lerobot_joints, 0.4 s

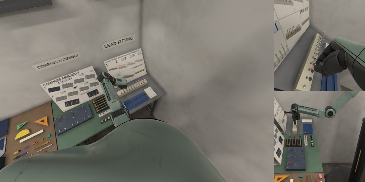R joints -41 31 68 -41 -101 85, 614 287 902, 1 -7 -100, 62 -78 6, 0, tips 21 47 148, 23 66 150, 8 54 76, -14 52 67. Torso joints 721. Base. Head 14 56. Camera 99 18 1689, 54 14 -83, 25 -97 0
{"j1.pos": -41.3, "j2.pos": 31.3, "j3.pos": 67.9, "j4.pos": -41.1, "j5.pos": -100.6, "j6.pos": 84.8, "grip.pos": 0, "thumb_x.pos": 20.8, "thumb_y.pos": 46.6, "thumb_z.pos": 148.3, "index_x.pos": 22.8, "index_y.pos": 65.5, "index_z.pos": 150.1, "middle_x.pos": 8.2, "middle_y.pos": 53.6, "middle_z.pos": 75.9, "ring_x.pos": -14.3, "ring_y.pos": 51.8, "ring_z.pos": 66.9, "t1.pos": 720.7, "forward.pos": 0.0, "left.pos": 0.0, "turn_left.pos": 0.0, "pan.pos": 14.3, "tilt.pos": 56.2}

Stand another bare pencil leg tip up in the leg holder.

{"j1.pos": -40.5, "j2.pos": 17.8, "j3.pos": 86.3, "j4.pos": -38.5, "j5.pos": -86.9, "j6.pos": 95.6, "grip.pos": 0, "thumb_x.pos": 22.9, "thumb_y.pos": 55.7, "thumb_z.pos": 145.4, "index_x.pos": 23.9, "index_y.pos": 57.4, "index_z.pos": 147.3, "middle_x.pos": 8.2, "middle_y.pos": 53.6, "middle_z.pos": 75.8, "ring_x.pos": -14.3, "ring_y.pos": 51.9, "ring_z.pos": 66.8, "t1.pos": 720.7, "forward.pos": 0.3, "left.pos": 0.0, "turn_left.pos": 0.0, "pan.pos": 14.3, "tilt.pos": 56.2}
